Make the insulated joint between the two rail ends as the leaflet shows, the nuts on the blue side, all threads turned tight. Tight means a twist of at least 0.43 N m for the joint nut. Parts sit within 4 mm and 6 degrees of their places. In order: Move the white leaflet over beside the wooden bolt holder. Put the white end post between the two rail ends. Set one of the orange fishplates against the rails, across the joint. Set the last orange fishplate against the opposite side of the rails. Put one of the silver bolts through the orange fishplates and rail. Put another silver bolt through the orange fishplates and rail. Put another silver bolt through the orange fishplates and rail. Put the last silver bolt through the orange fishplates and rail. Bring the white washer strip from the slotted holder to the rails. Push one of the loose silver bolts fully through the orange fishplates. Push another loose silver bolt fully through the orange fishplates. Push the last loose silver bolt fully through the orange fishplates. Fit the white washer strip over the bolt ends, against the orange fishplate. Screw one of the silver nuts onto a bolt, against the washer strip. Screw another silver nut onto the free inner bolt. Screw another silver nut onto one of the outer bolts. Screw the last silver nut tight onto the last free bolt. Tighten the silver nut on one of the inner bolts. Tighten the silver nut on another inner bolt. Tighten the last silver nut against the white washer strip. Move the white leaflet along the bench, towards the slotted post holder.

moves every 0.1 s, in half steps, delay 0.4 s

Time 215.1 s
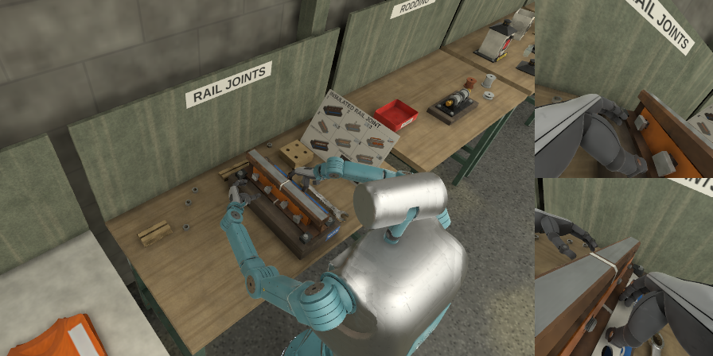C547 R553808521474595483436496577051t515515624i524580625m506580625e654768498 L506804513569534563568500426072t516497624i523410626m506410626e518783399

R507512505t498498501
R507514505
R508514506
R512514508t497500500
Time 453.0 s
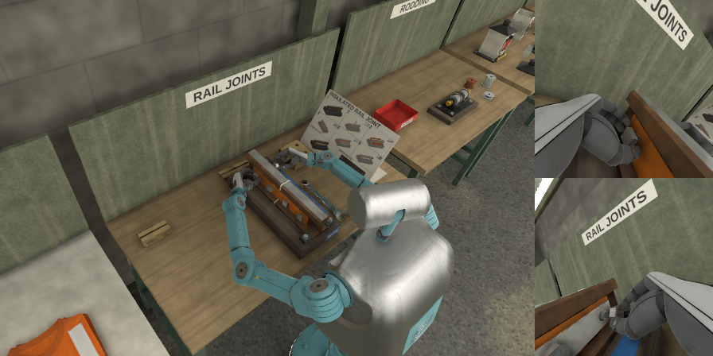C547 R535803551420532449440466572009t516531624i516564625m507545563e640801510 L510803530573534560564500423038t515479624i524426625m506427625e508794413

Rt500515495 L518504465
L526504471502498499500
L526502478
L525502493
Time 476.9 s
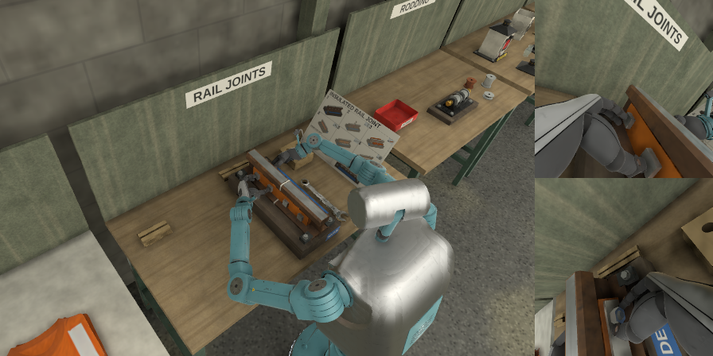C547 R528804546430515430463576553016t510524624i516565626m507545563e627776518 L515804521570534563567500426072t515496624i524410625m506410625e504800401

Rm500500502
Rm500500501
hold
hold
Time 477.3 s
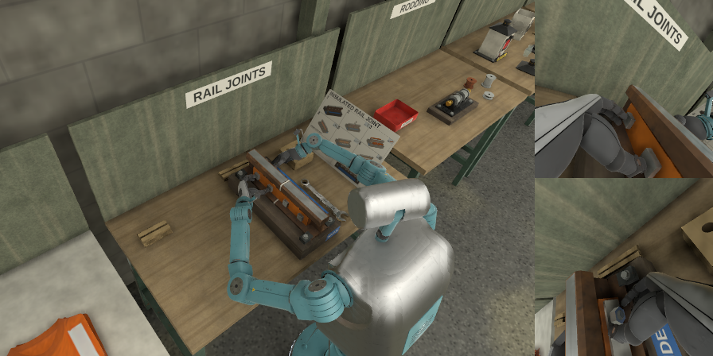C547 R528804546430515430463576553023t514521624i515574625m506543572e627776518 L515804521570534563567500426072t515496624i524410625m506410625e505800401

hold
hold
R501502502
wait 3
R500500500517500514500 L491500492
R500500500537500532500e551532505 L479502481
R503500497550500542500 L473502476t500499500
R502498496555500545500 L475500479t499500500
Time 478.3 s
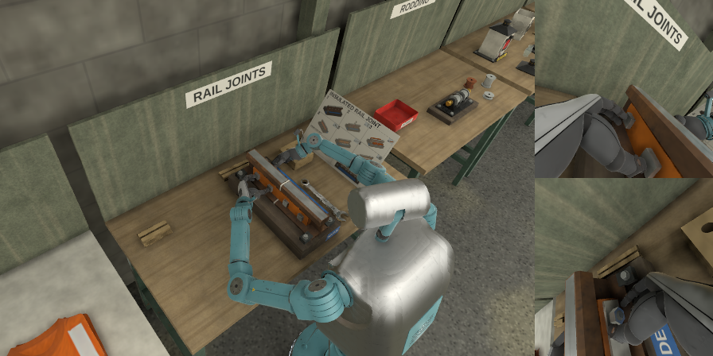C547 R528804546430515430463576553022t514521624i515573625m506543574e627777518 L515804521570534563567500426072t515496624i524410625m506410625e505800401

R502500499556500550500 L484502487t498501500
R500500497557500551500
R500500497557500551500
R502500499555500548500
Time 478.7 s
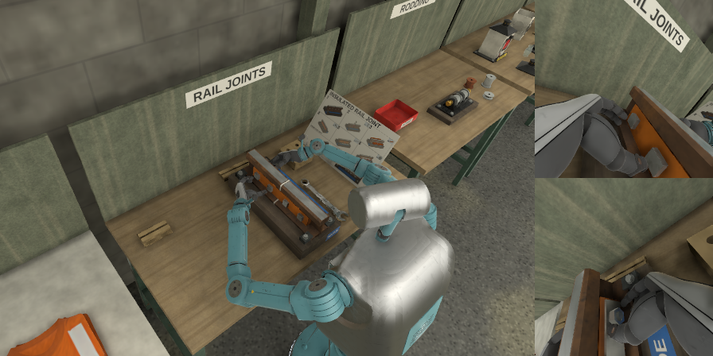C547 R528804546428518433451554568022t514521624i515573625m506543574e635782519 L512804518570534563567501426071t517496625i524410625m506410625e503800398

R502504499546500540500t501500500
R502504499535500530500
R500502497520500518500
hold
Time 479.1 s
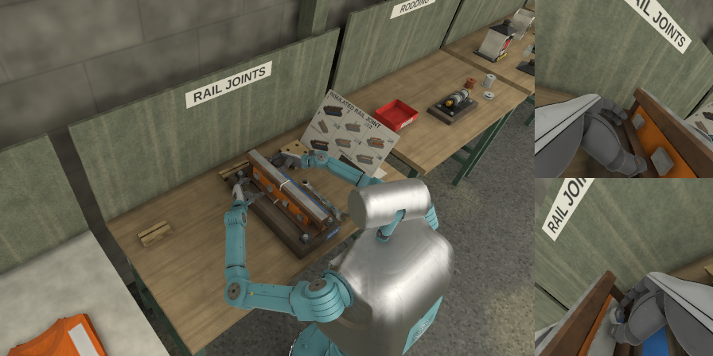C547 R528803546421518441440501580022t515521624i515573625m506543574e638797512 L510804516569534563567501426072t515497625i524410625m506410625e502800396

hold
hold
hold
hold
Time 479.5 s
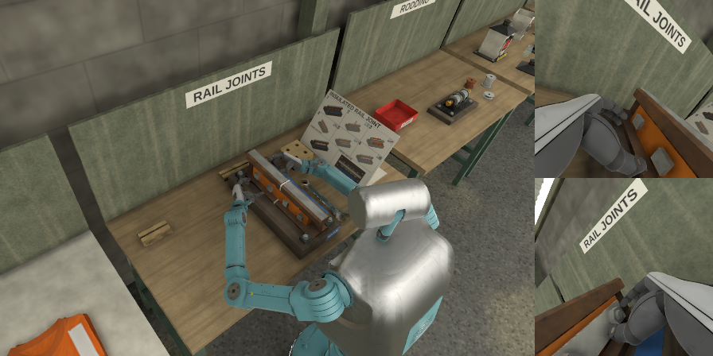C547 R528804546418515445444468576022t515521624i515573625m506543574e632805504 L510804516569534563567501426072t515497625i524410625m506410625e502800396

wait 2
R497498500502500499500t500504500i500496500
hold
Rt500504500i500496500
Rt500504500i500496500
R500498500t500504500i500496500
Rt500504500i500496500
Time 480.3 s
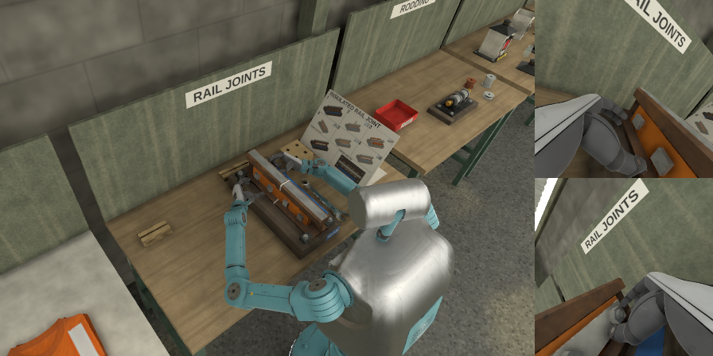C547 R528804546418515445444467576022t515521624i515572625m506543574e632804504 L510804516569534563567501426072t515497625i524410625m506410625e502800396

Rt500504500i500496500
Rt500499500i500496500
Ri500496500
Ri500496500
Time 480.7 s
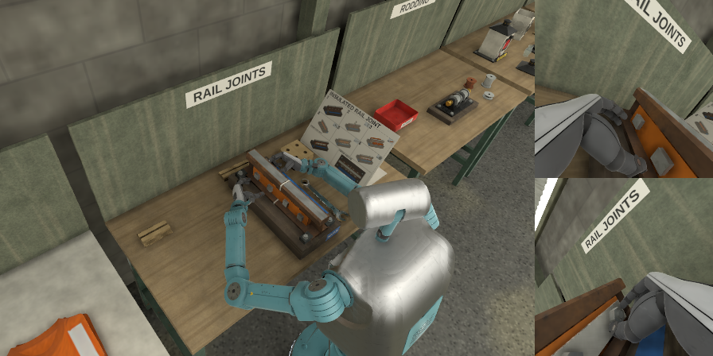C547 R528803546418515445443467576015t515526624i515567625m506543574e632804504 L510804516569534563567501426072t515497625i524410625m506410625e502800396

Rt501507499i501495499
Rt502521494i503482493m500500498
Rt504533488i506471486m500500497
Rt504535485i506468483m500500497
Rm500500497
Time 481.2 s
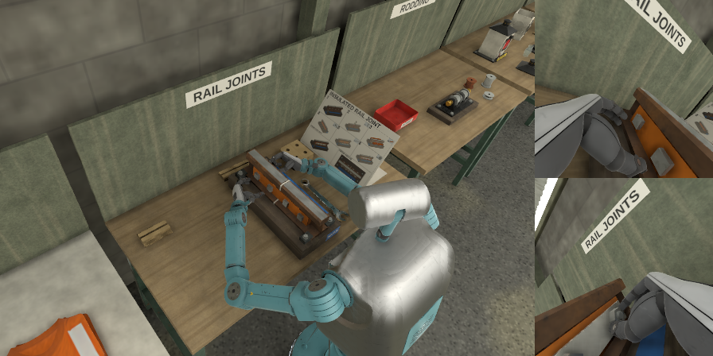C547 R528803546418515445444467576013t515525624i515562626m506543574e632804504 L510804516569534564567501426072t515497625i524410625m506410625e502800396

Rt505535486m500500497
Ri506468484m500500497
R500500500m500500497
hold
Rt505534485m500500497
R500500500499502498500
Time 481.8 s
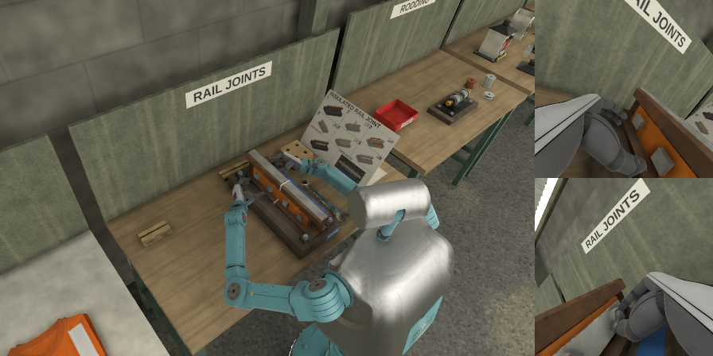C547 R528803546418515445444467576008t514529624i516561625m507543569e632804504 L510804516569534563567501426072t515497625i524410625m506410625e502800396

R500500500490502490500
R498500501478500482500m500501498
R498500501474500478500e527472532
R498500501473500476500
R498502501474500478500
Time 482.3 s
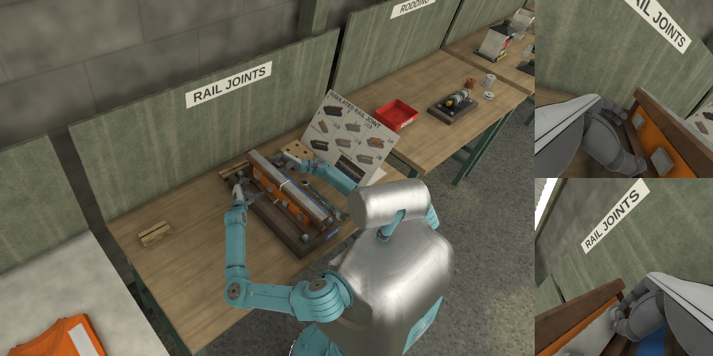C547 R528803546417516446444468576008t514529624i516561625m507543565e632804504 L510804516569534563567501426072t515497625i524410625m506410625e502800396

R498502501475500479500t510534485i505469484m500501499
R501504502478500479500t512535485
R501504502479500481500 L500500500
R501504502483500486500t515535485
